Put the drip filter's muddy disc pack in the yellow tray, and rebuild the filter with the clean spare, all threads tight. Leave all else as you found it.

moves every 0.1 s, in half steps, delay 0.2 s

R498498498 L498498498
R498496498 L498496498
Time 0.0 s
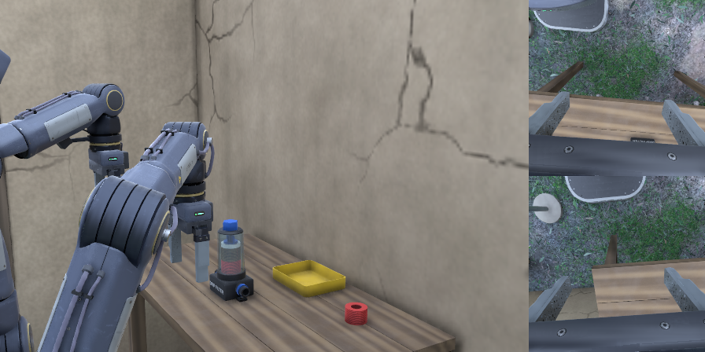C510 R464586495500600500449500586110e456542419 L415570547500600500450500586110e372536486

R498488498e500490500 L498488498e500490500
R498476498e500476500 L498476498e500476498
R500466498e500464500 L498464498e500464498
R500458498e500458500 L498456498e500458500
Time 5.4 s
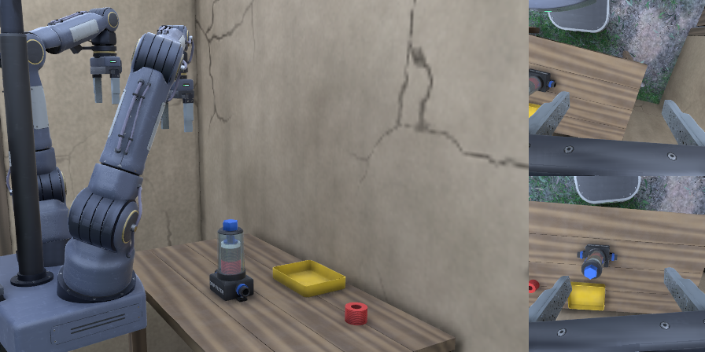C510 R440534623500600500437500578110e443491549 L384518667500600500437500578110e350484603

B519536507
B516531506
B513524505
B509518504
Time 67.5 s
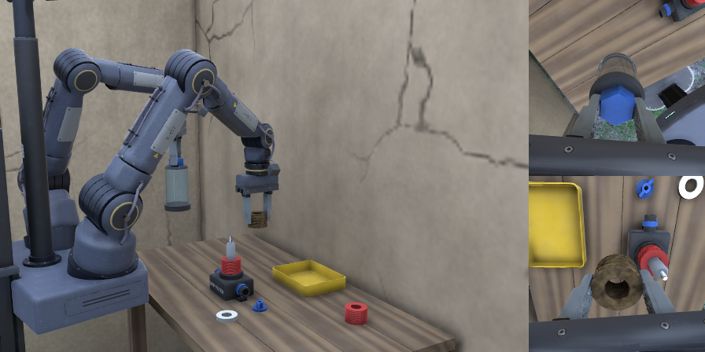C510 R496597627499600500416499445052e459499570 L432564670500600500492500400037e381496611

R590542528500552498500
R582558525500552498500
R572572522500552498500
R553586516500552498500
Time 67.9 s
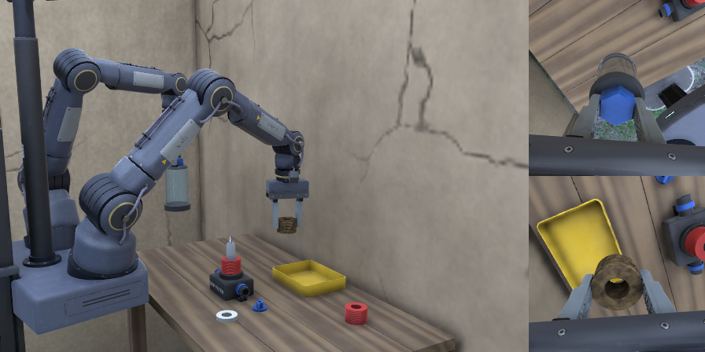C510 R516604633499600499402499480052e468510582 L432564670500600500492500400037e381496611

R537592512502552498500
R519582508502544498500
R510564503500536498500
R500538502500520498500
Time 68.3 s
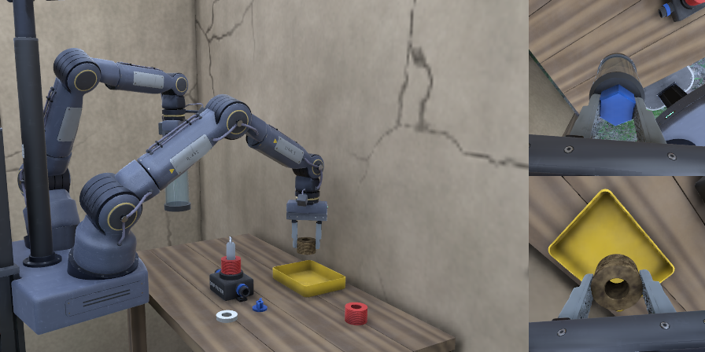C510 R528621637499600500402499518052e476524591 L432564670500600500492500400037e381496611

hold
R498498500500500500500
hold
R498498500500500500500
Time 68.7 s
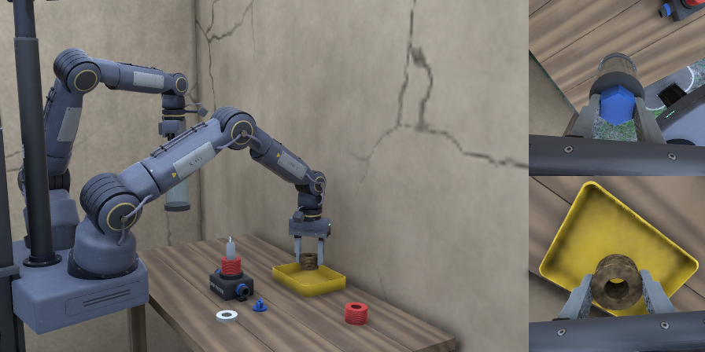C510 R530631637500600500406500534052e478530594 L432564670500600500492500400037e381495611

R496502500
R496520500
R498542500
R498552498
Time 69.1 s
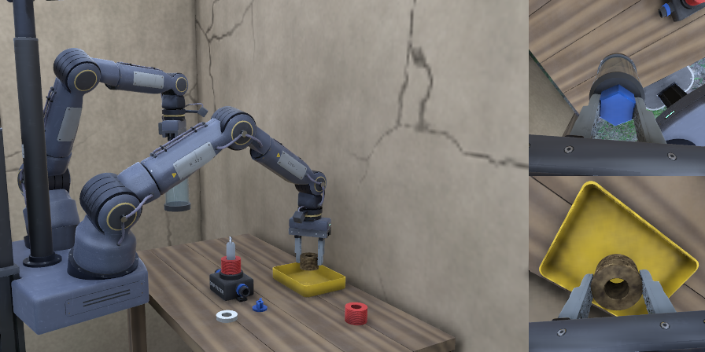C510 R530631637500600500406500534052e478530594 L432564670500600500492500400037e381496611

R498548498500500500520
R496528500
hold
hold
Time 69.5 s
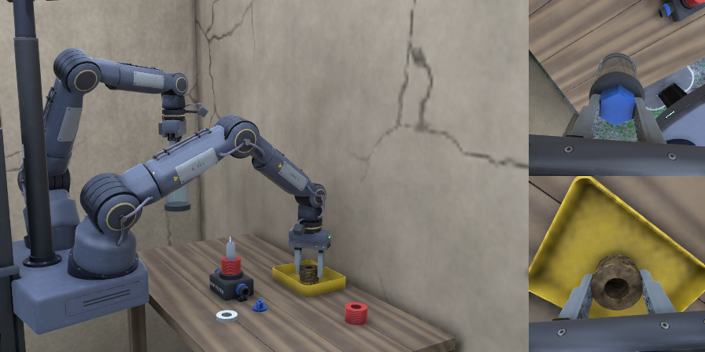C510 R530640637499600500406499534052e481536596 L432564670500600500492500400037e381496611

hold
hold
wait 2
R498472498500484498504
R501446494500466498500
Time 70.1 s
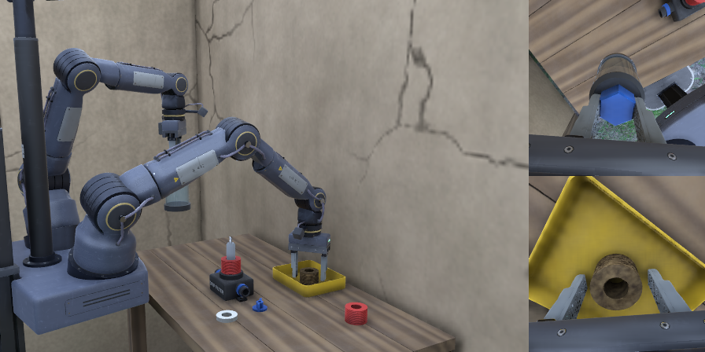C510 R529642637499600500406499534072e481537597 L432564670500600500492500400037e381496611

R509434473500450500500
R520444446500444500500
R531458421500438500500
R534472411500438500500
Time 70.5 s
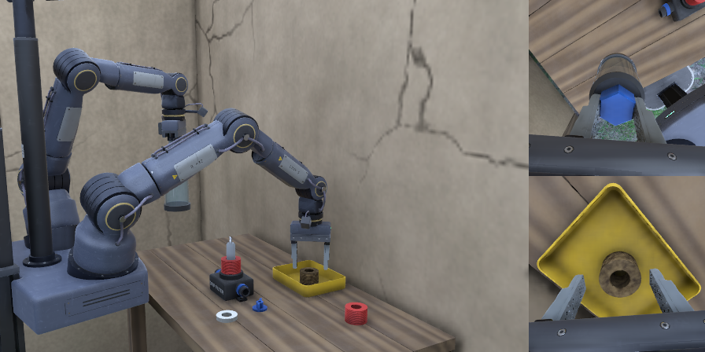C510 R531632633500600500400500508076e480531593 L431564670500600500492500400037e381496611

R535484403500438502500
R535492403500438500500
R537496399500436500500
R537498401500438500500
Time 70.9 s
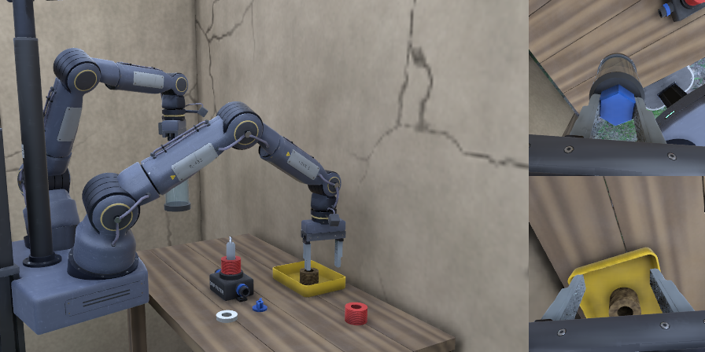C510 R537627617500600500404500471076e483527578 L432564670500600500492500400037e381496611

R536498403500438500500
R537500401500436500500
R535506403500436498500
R534514407500438498500
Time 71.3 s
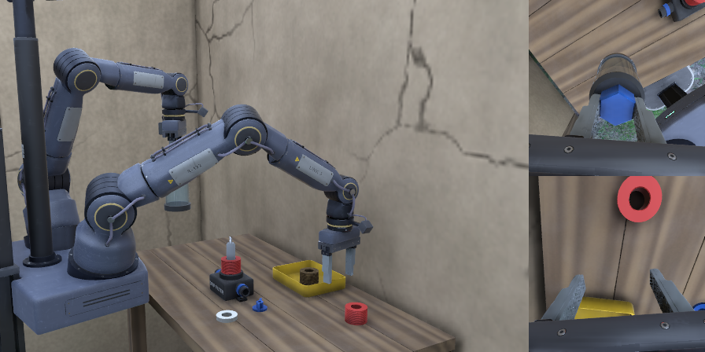C510 R546627594499600500431500428076e486528564 L432564670500600500492500400037e381496611

R526522428500448500500
R517528450500458500500
R507520477500474500500
R501506492
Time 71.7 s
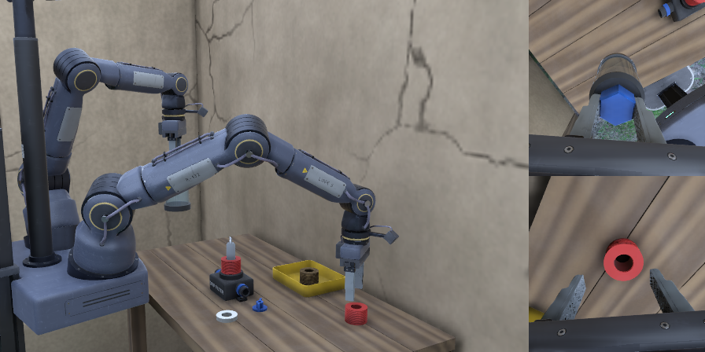C510 R553631577499600500465500406076e488533553 L432564670500600500492500400037e381495611

hold
hold
hold
hold
hold
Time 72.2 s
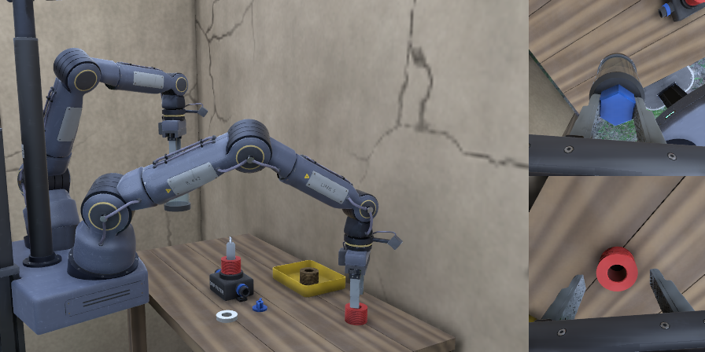C510 R554633575499600500473500404076e489536551 L432564670500600500492500400037e381495611

R496496502
hold
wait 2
R498518500
R498538500
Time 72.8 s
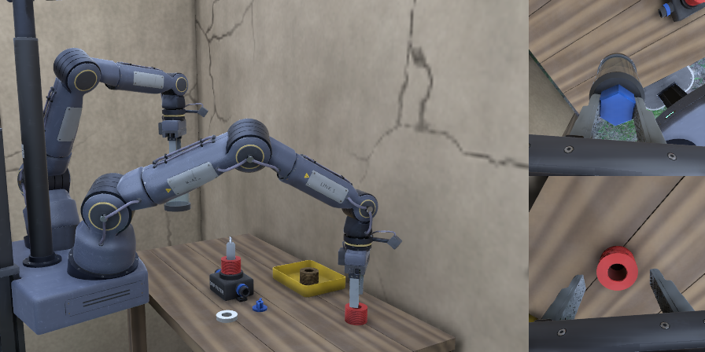C510 R553633575499600500473500404076e489535551 L432564670500600500492500400037e381496611

R496548498
R496542498
R496524498
R498508500
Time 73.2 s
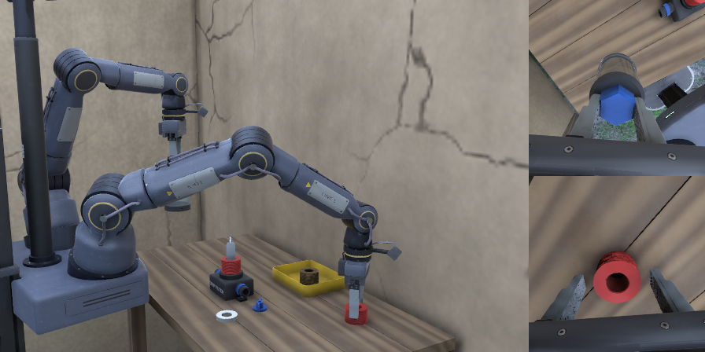C510 R553641575499600500473500404076e491539552 L432564670500600500492500400037e381496611

hold
R498496502500500500469
hold
hold
hold
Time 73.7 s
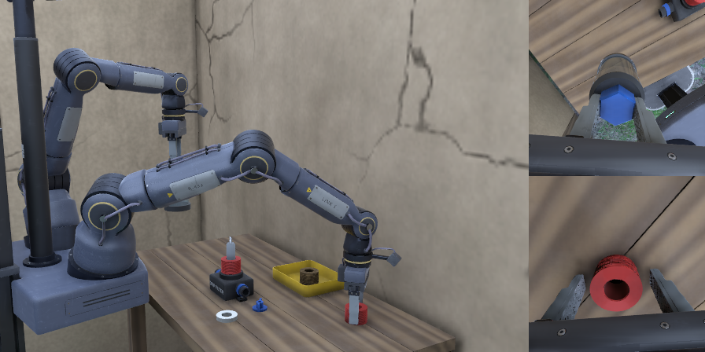C510 R553643575499600500473500404076e492541552 L432564670500600500492500400037e381495611

hold
hold
hold
hold
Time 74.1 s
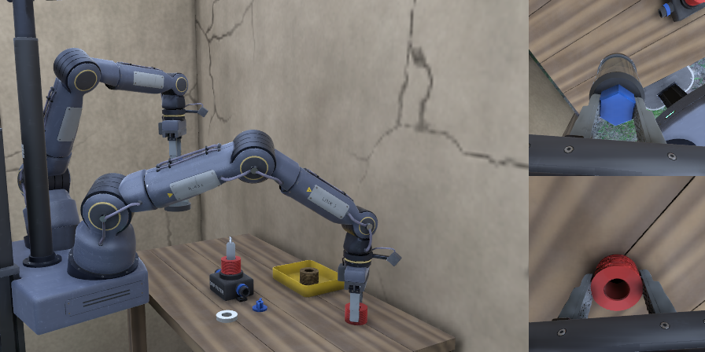C510 R553643575499600500473500404052e492541552 L432564670500600500492500400037e381495611

R496466500500500498490
R494430501500498498490
R487400507500496500490
R476392514500496500500
R461394522500496500500
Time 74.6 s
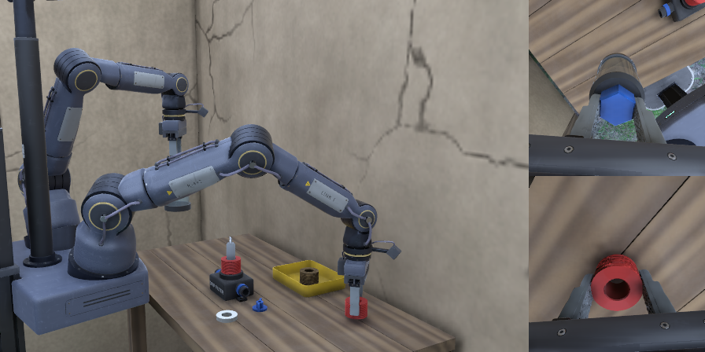C510 R553639575500600500473500404052e490537551 L432564670500600500492500400037e381495611

R449398529
R434412535500496502500
R425422542
R416434547500496500500
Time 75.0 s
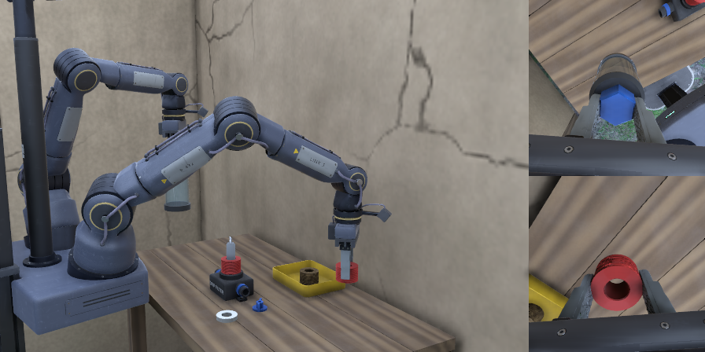C510 R546615579500600500476500403052e482521550 L432564670500600500492500400037e381496611

R412446549500496500500
R406454554
R401462556500496502500
R401470556
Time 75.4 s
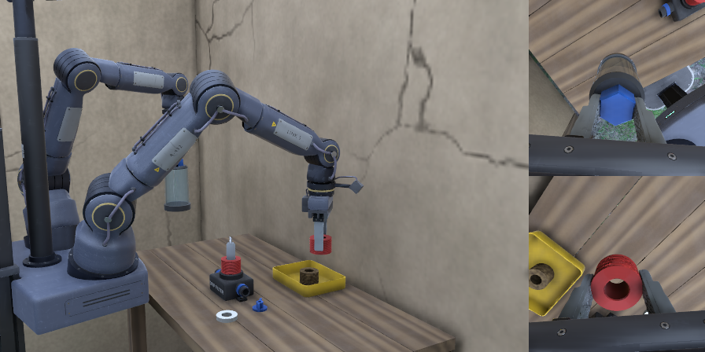C510 R530602588500600500478500402052e470508550 L432564670500600500492500400037e381496611

R402476554500496500500
R400482556500496500500
R397486557500496500500
R399490558
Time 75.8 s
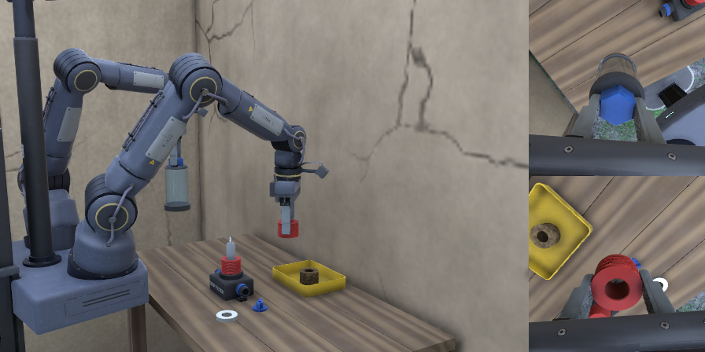C510 R513596598500600500480500402052e461500551 L432564670500600500492500400037e381496611

R397494559500496502500
R401504556500496502500
R406514554500496500500
R429530539
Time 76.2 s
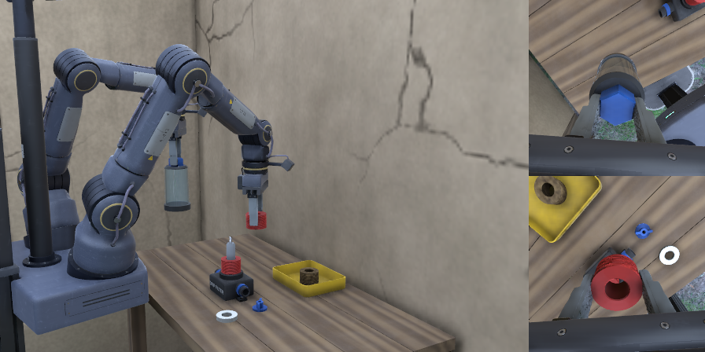C510 R490593612500600500483500401052e455496553 L432564670500600500492500400037e381496611

R457540522500498500500
R481530508502498502500
hold
R498498500
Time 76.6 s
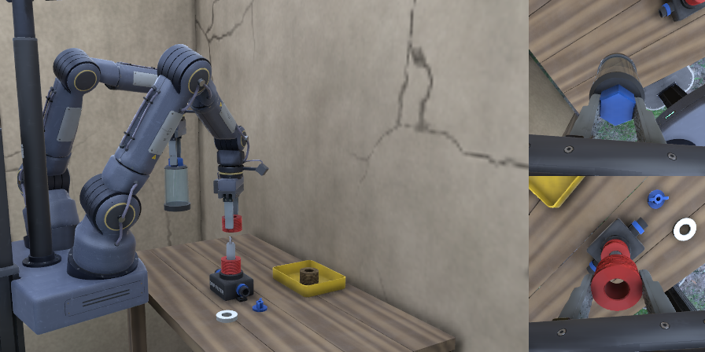C510 R476598620500600499485499401052e456497559 L431564670500600500492500400037e381496611

hold
R498502500
R498522500
R500546500
